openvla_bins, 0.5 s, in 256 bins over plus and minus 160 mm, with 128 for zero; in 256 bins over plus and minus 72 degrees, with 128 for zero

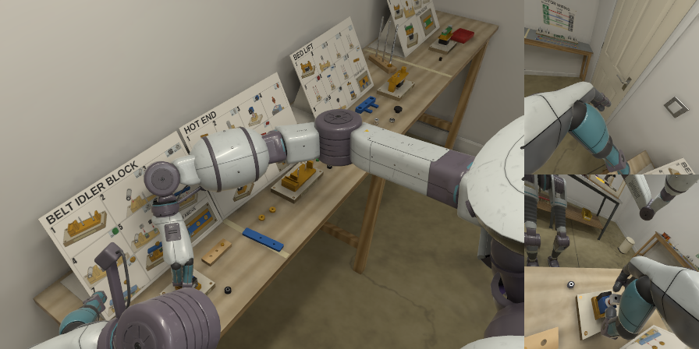R -191 248 1159, -2 76 65, 22 64 -74, 22, tips 24 29 133, 25 87 135, 9 54 93. L -288 220 651, -42 3 91, 74 -56 36, 119, tips 21 14 152, 30 -130 154, 6 -130 154. Base. Camera 1017, 0 -76 -65

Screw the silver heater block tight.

130 128 127 128 76 83 27 128 132 128 129 121 128 128 128 128 128 128 128 128 128 128 255 128 128 128 128 128 128 128 128 128 128 128 128
